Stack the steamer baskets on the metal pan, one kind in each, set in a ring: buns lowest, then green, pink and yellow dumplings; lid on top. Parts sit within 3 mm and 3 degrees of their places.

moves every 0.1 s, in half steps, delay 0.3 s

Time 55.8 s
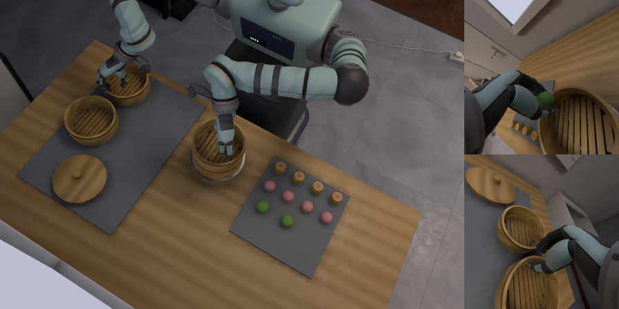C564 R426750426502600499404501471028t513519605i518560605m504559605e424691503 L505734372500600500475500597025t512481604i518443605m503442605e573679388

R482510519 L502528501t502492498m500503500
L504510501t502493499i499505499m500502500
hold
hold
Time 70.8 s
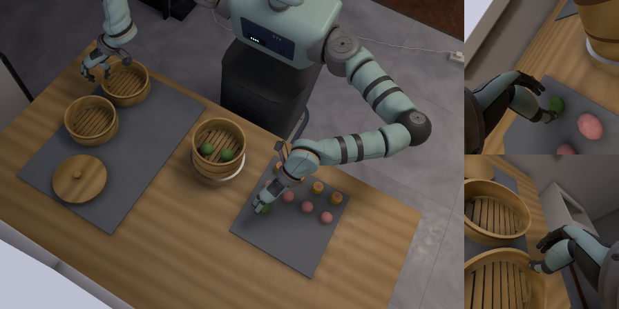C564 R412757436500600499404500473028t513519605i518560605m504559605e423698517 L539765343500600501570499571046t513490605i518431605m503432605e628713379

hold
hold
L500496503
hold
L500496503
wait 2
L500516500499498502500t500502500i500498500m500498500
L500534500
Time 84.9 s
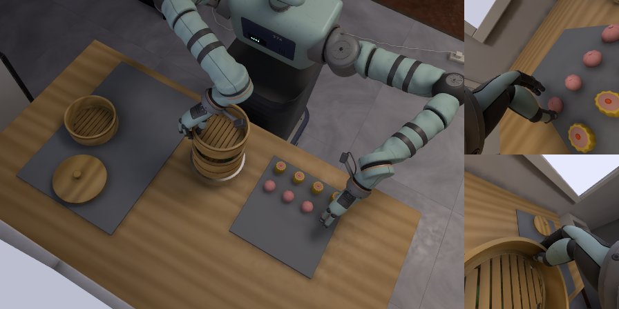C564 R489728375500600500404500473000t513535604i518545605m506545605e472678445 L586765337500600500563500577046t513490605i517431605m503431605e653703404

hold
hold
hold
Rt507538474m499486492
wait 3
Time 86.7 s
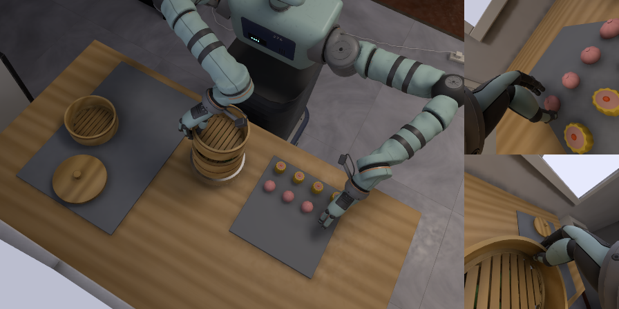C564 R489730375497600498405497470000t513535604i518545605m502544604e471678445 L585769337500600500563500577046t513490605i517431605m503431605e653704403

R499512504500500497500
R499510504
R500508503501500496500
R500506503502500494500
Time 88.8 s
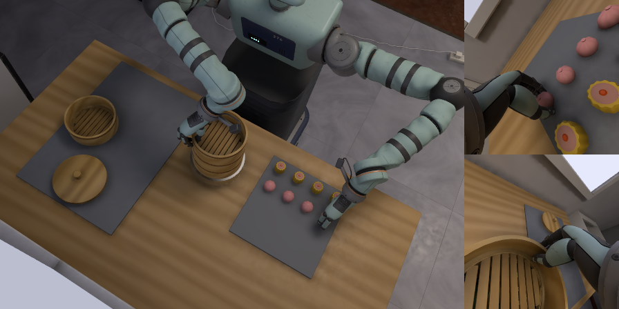C564 R488739375505600500405505468002t513532605i518547606m502545605e465684444 L585774337500600500563500577030t513482605i517439606m503440605e652705402

Rt500488500i500511500m501512501 Li500508499m500503500
Ri500508500
Rt500496500m501504500 Lm500503500
Rt500499500 Lt501491498i500508498m500503499
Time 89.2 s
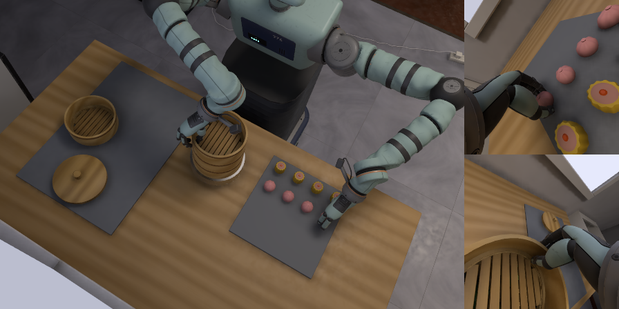C564 R488739375505600500405505468012t513527605i518552605m502551605e465684444 L585774337500600500563500577027t513479604i518440605m503440604e653705402

hold
hold
R500494503 L500492503
R500474503 L499472504
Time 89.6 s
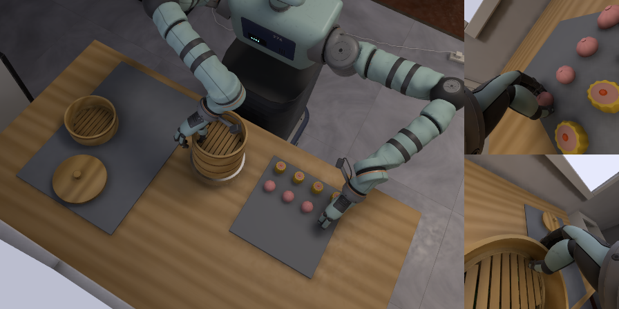C564 R488739375505600500405505468028t513519605i518560605m503559605e465684444 L586774337500600500563500577025t513479604i518442605m503442605e653705402

R497452503 L495448506500498500500
R491438505 L480424512500494500500
R480436509 L461410520500488500500
R451454517e474488523 L443412529500482500500
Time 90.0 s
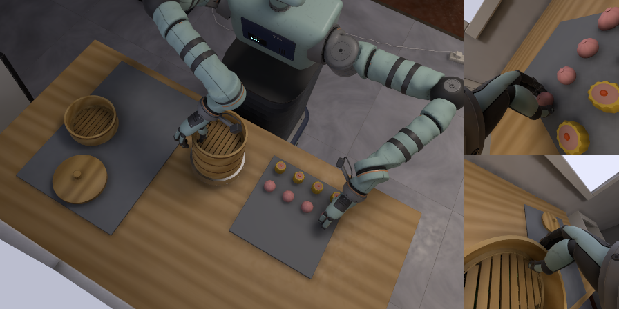C564 R488737375505600500405505468028t513519605i518560605m503560605e466683444 L585772337500600500563500577023t513478604i518442605m503442604e653705402

R420478523e449500528 L432420533500476500500
R405498526499502502500e440506533 L423428535501472498500e459504452
R401512528500502503500 L417434539500470500500
R402520529 L415440542498470499500
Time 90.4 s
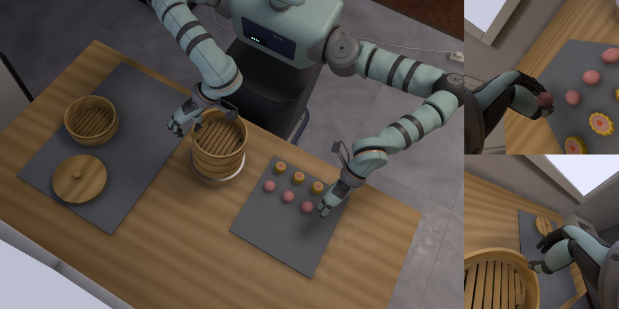C564 R483725376505600500405505468028t513519605i518560605m503560605e464678449 L578754341500600500556500583023t513478604i518443605m503442604e652703402

R404522530500502503500 L415446542500470500500
R404526530 L412448542500470500500
R405528529500502503500 L409452545500470500500
R405530529 L408456547500468500500
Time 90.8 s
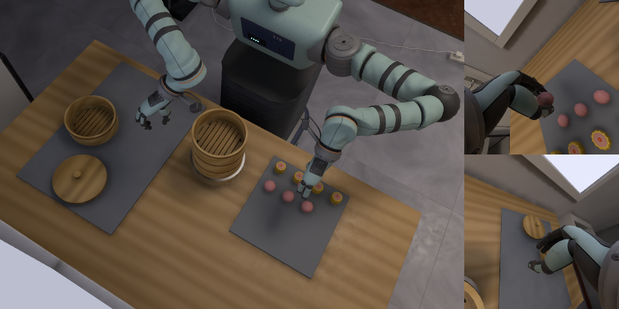C564 R462728382505600500405504469028t513519605i518560605m503560605e450679458 L560740349500600500537500593023t513478604i518443605m503442604e641703391

R405530529500502503500 L407460545500468500500
R408534528 L407464545498470499500
R408534528499502502500 L407468545498470499500
R409534527499502502500 L405472547499470502500
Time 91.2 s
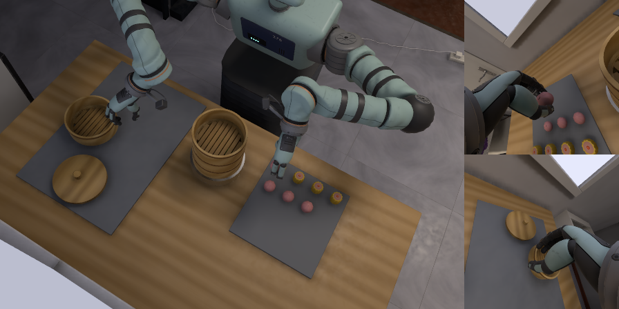C564 R440735387503600500405503470028t513519605i518560605m503560605e439684467 L540730358500600500514500599023t513478604i518443605m503442604e618697380

R409536527500502503500 L405478547499470502500
R409538527500502503500 L405488547499474502500
R412538526 L409502545500480503500e390474547
R420536523 L428524535500488503500e413494535
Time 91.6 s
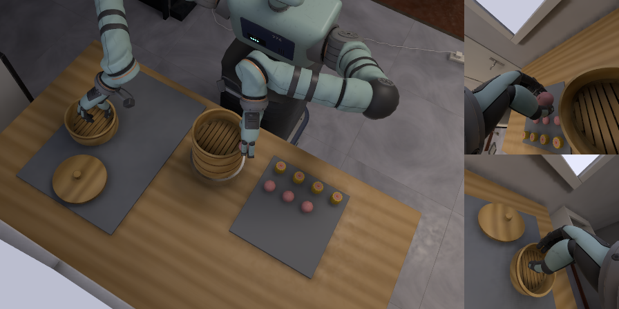C564 R420743393502600500404502471028t513519605i518560605m503560605e431690475 L519724367501600500491500600023t513478604i518443605m503442604e592683382

R431532521499502504500 L453540523499494502500e440518513
R452526515 L480544512
R471516507499500502500 L497536503
R487504503 L506518499
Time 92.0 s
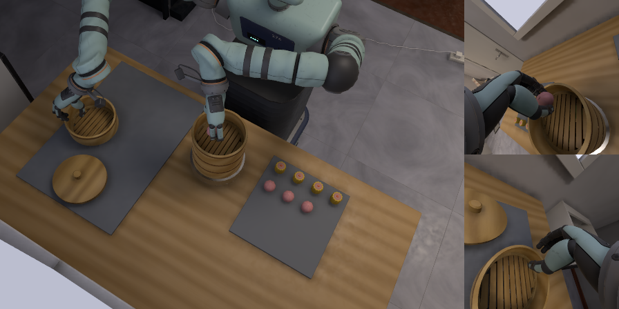C564 R400752398502600500404502472028t513519605i518560605m503560605e426696480 L499725376501600500475500597023t513478604i518443605m503442604e568676392

R499498504
L503498503
hold
hold
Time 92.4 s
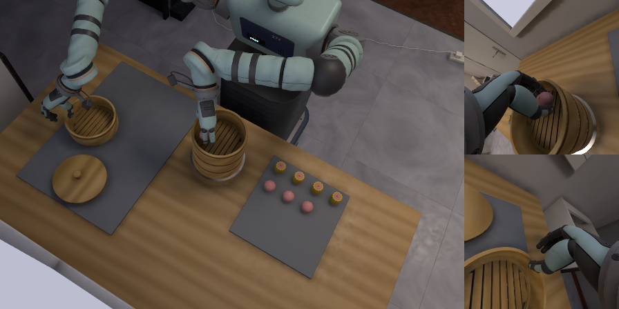C564 R391757400500600500404500473028t513519605i518560605m503560605e424700481 L496733377500600499474501597023t513478604i518443605m503442604e564680391

hold
R506496499
R507494498 L506496499
R507494498
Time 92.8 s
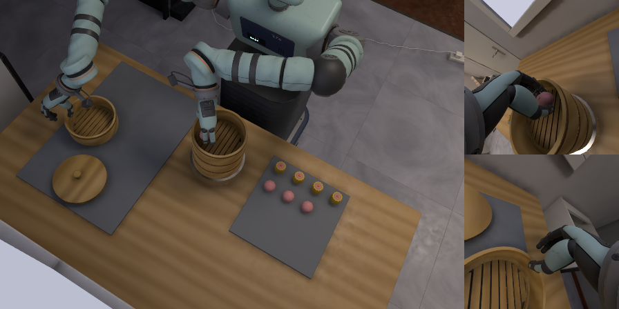C564 R391757401500600500404500473028t513519605i518560605m503560605e424700481 L496733378500600499474501597023t513478604i518443605m503442604e564680391

L506498499
L504498501i499506499m500503500
hold
L503500503
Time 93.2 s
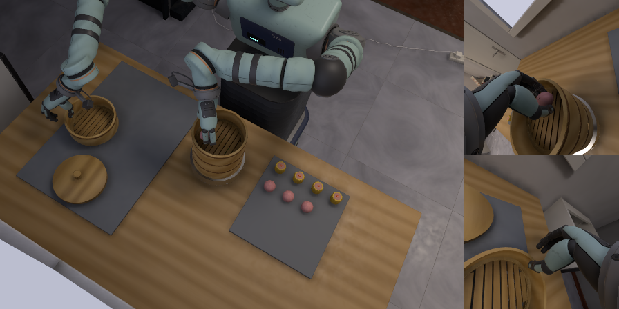C564 R392757400500600500404500473028t513519605i518560605m503560605e425699481 L497733377500600500474501597023t513478604i518443605m503442604e565680391

L503516503
L503534503502500501500t500491498i500507498
L504536501
L504530501
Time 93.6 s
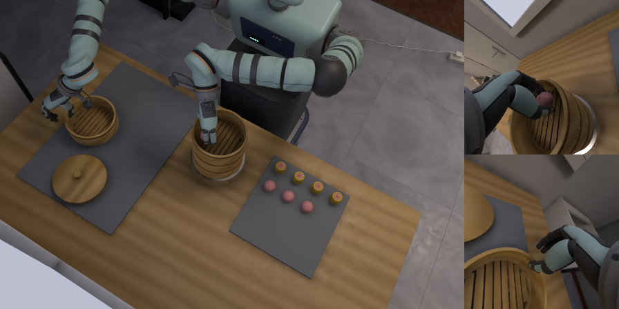C564 R392757400500600500404500473028t513519605i518560605m503560605e425699481 L497733377500600500474501597023t513478604i517443605m503443605e565680391

L503516503
hold
hold
hold
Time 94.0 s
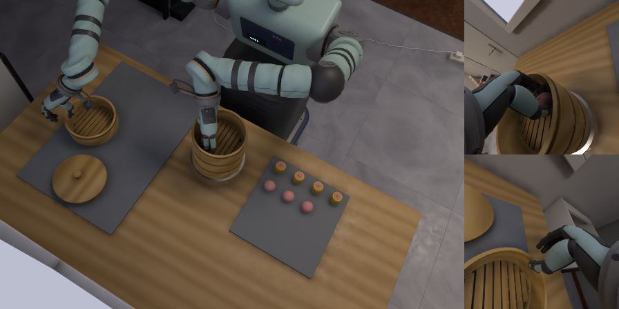C564 R392757400500600500404500473028t513519605i518560605m503560605e425699481 L497741378500600500474500597022t512478604i518443605m503443605e564683389

Lt501493499i499505499
Lt500498500i500502500m500501500
Lt500501500i500499500m500499500
Lt500501500i500499500m500498500
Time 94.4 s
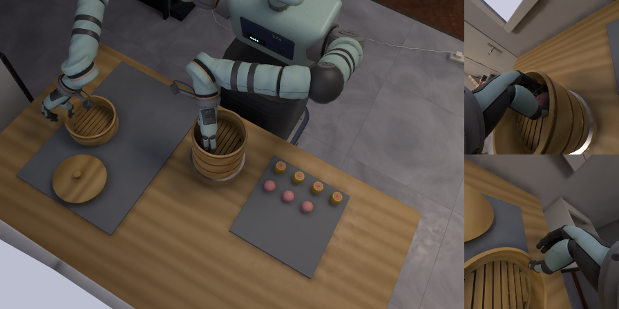C564 R392757400500600500404500473028t513519605i518560605m503560605e425699481 L497742378500600500474500597022t512478604i518443605m503443605e564684389

Lt500501500i500498500m500497500
Lt500502500i500498500m500497500
Lt500506500i500494500m500494500
Lt501506500i500494500
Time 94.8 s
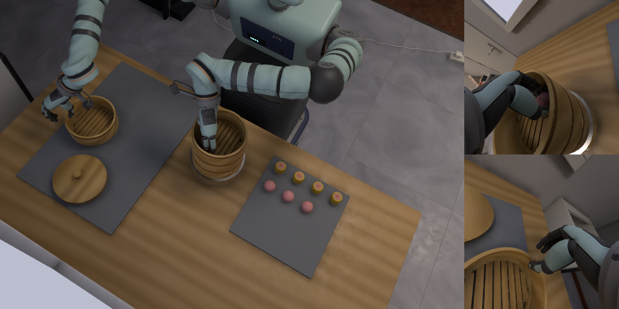C564 R392757400500600500404500473028t513519605i518560605m503560605e425699481 L497742378500600500474500597026t512480604i518442605m503442605e564684389

Lm500496500
hold
L503492500
L503472500
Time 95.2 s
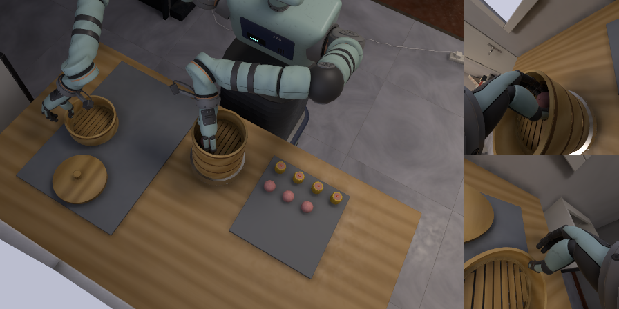C564 R392757400500600500404500473028t513519605i518560605m503560605e425699481 L497742378500600500474500597036t512485604i518436605m503437605e564684389

L504448501
L507422501500502500500e511476512
L515408497500504500500e520472511
L542426483500508500500e546480494
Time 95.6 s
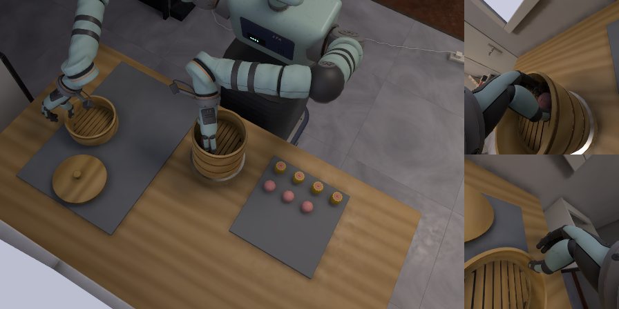C564 R392757400500600500404500473028t513519605i518560605m503560605e425699481 L497740377500600500474500597039t513487604i518435605m503435605e564683389

L569454471500516500500e577498472
L590486462500526500500e599520457
L598510458500532500500e614542451
L598528458500534500500e613560455
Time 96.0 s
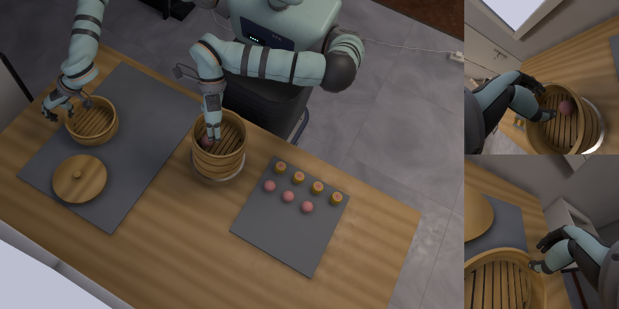C564 R392757400500600500404500473028t513519605i518560605m503560605e425699481 L501723376500600500478500597039t513487604i518435605m503435605e571676391

L594536460501534498500e613570465
L591542463501534498500
L590546465500534500500
L589550464500534500500
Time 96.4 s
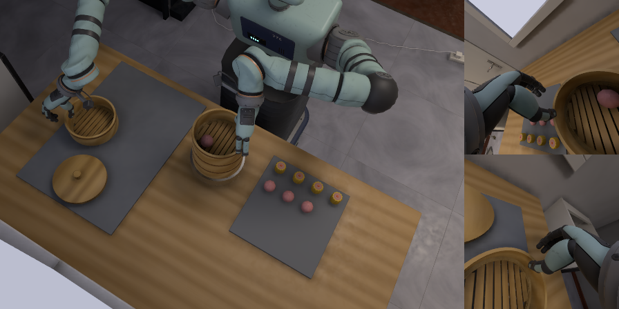C564 R392757400500600500404500473028t513519605i518560605m503560605e425699481 L521725367499600500500500600039t513487604i518435605m503435605e596683382

L587552462500534500500
L585556465500534500500
L583558467498536499500
L580562467498536499500
